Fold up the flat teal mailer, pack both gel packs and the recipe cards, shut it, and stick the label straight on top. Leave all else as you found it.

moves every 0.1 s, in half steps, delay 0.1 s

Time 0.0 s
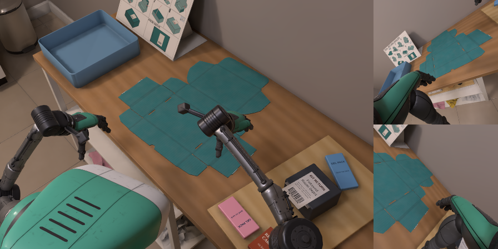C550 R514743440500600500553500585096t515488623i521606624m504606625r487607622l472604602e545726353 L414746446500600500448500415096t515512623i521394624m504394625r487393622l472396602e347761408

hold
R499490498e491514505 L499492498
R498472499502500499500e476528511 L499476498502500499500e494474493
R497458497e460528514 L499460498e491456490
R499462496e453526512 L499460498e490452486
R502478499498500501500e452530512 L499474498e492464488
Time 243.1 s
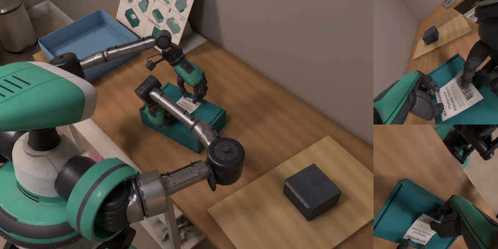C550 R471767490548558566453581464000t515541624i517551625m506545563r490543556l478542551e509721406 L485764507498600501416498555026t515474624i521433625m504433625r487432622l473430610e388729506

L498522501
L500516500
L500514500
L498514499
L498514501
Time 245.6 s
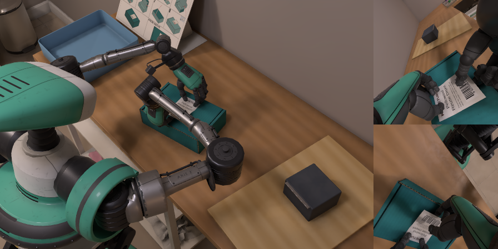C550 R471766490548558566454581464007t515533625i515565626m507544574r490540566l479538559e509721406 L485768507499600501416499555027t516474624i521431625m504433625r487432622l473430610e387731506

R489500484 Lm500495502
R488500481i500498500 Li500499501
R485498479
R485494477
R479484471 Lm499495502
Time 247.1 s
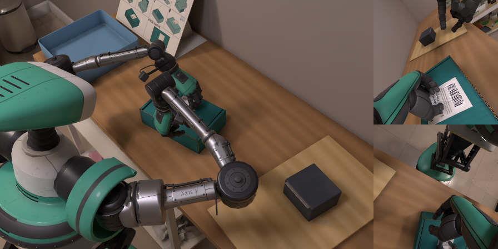C550 R486747453557575532429565473005t515532625i515562626m507544575r490540566l479539559e516713380 L479768499500600502416499554027t515474624i521433625m503431626r487432622l473430610e379732509

R586462437481536514500 L471514465
R569470450484530511500 L470514463m501498502
R538484474491518505500 L470512463
L475512472
L485512486
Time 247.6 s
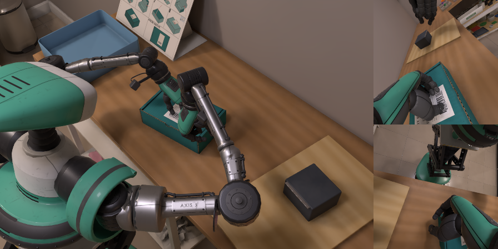C550 R499741443556582514420557481005t515532625i515562626m507544575r490540566l479539559e516713371 L474768492500600502416499554026t515474624i521432625m504433625r487432622l473430610e374733511

R500500500 L492510494
hold
Lm501496502
Rt500498500i500501500 L497506497t500503500i500497500m501493502r500497500l500497500
Rt500493500i500507500 L498480499t500509500i500492500m501486501r500492500l500492500
Rt500487500i500512500 L494450500t500512500i500489500m501481501r500489500l500489500
Rt500484500i500516500 L480424510500496500500m500487499e486462510
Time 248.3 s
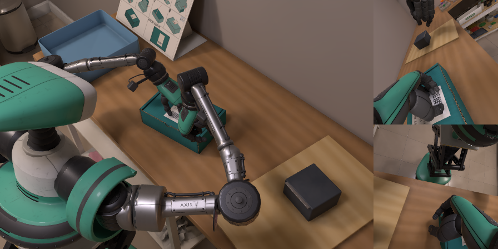C550 R499741443556582513420558481011t515529625i515565626m507544575r490540566l479539559e516713371 L473766491499600501416498554038t515479624i521428625m505424627r487427622l473425610e373732511

L456420521500492500500m499498499
L427436541500484500500m499504499
L405458551498480501500
L392472559498476501500m500503500
L390472560498476501500e385486499
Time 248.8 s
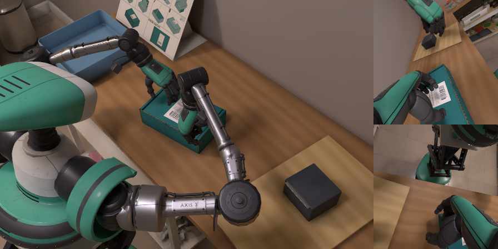C550 R499741443556582513420558481031t515515625i515579626m507544575r490540566l479539559e516713371 L457750499500600501410499545051t515486624i521421625m504420625r487421622l473419610e354727515

L390472560498476501500e382482489
L390472560500476500500
L390472560500478500500
L396474556499478502500
L432484537499486502500
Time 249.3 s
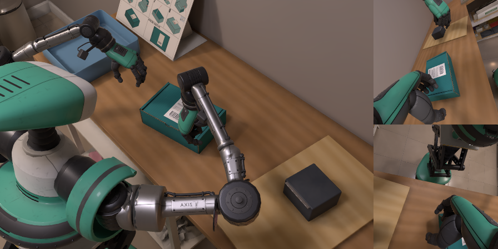C550 R499741443556582513420558481032t515515625i515579626m507544575r490540566l479539559e516713371 L432744512501600501404500527050t515486624i521421625m504421626r487421622l473419610e331723511

hold
L498500501
hold
hold
hold
